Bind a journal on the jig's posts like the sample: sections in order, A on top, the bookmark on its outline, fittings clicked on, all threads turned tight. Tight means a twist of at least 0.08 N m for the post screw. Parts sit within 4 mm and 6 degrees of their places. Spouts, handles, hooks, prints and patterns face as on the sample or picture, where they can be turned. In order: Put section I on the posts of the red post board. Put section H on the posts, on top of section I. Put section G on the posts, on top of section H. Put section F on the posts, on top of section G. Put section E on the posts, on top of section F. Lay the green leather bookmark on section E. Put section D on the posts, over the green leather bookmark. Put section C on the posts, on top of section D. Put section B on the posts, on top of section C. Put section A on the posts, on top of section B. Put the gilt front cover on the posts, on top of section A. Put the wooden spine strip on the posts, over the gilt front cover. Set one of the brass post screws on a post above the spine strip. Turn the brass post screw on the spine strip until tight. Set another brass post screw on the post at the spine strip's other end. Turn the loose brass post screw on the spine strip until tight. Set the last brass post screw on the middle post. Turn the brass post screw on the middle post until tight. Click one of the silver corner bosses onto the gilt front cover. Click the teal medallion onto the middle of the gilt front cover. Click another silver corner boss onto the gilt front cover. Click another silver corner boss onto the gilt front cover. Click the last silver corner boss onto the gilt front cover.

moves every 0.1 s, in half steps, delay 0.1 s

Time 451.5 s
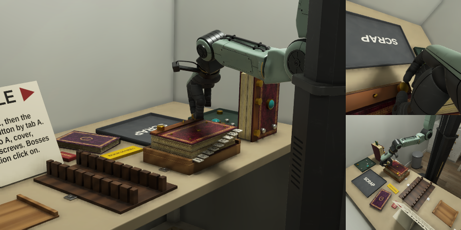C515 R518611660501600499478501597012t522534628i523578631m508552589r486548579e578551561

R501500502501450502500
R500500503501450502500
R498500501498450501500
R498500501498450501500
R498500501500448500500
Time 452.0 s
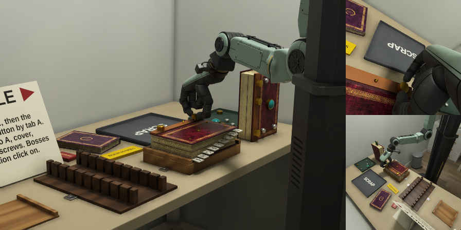C515 R518611660500600500439500579012t522534628i523578631m508552589r486548579e578551561

R498500501500446500500
R498500501500444500500
R498500501500440500500
R498500501499434498500
R498500501499428498500
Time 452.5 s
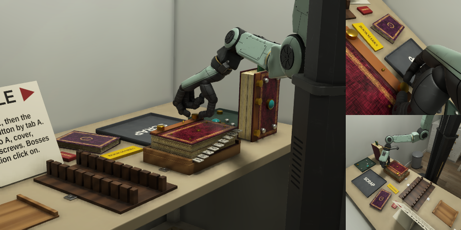C515 R518611660500600500404500529012t522534628i523578631m508552589r486548579e575550575

R498500501500426500500
R497500500497424500500
R499500498499422498500
R499500498499422498500
R497500497499422498500
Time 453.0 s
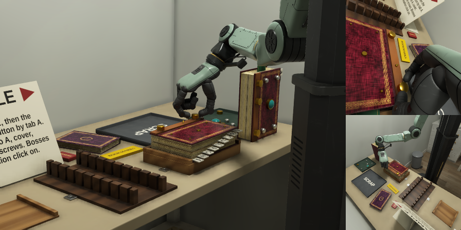C515 R517611660500600501406500465012t522534628i523578631m508552589r486548579e570545592

R497500497499422498500
R499500498499422498500
R500500497500424497500
R500498497500434497500
R500498497499448496500
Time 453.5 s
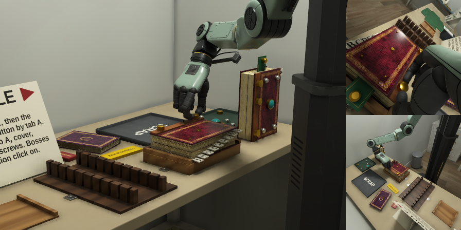C515 R517612660499600501453500412012t522534628i523578631m508552589r486548579e559533611

R500500497500464497500
R500500497499476498500
R502500499499488498500
hold
hold
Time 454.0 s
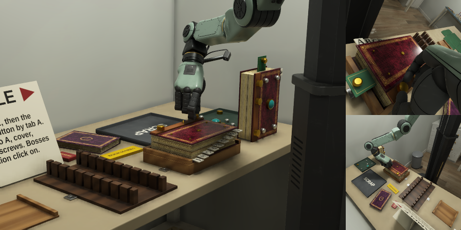C515 R517611659500600500477500403012t522534628i523578631m508552589r486548579e553527617

Rt500501500i500498499
Rt500504501i501494500
R501500502500502500500
R501500502500506500500t500499500i501495500
R500500500500510500500t500500499i500498499
R500500500500516500500t501503498i501495497m500500498r500500498
